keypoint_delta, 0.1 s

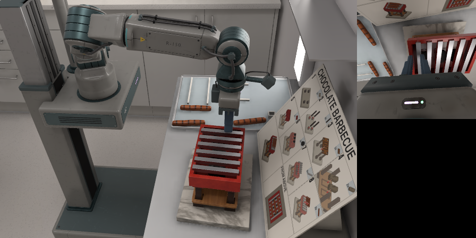R 101 587 685, 0 100 0, -19 0 -98, 18. Base. Camera 1637, -3 63 77, 100 5 0

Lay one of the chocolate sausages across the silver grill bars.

R518497537498500500503500499 B500500500
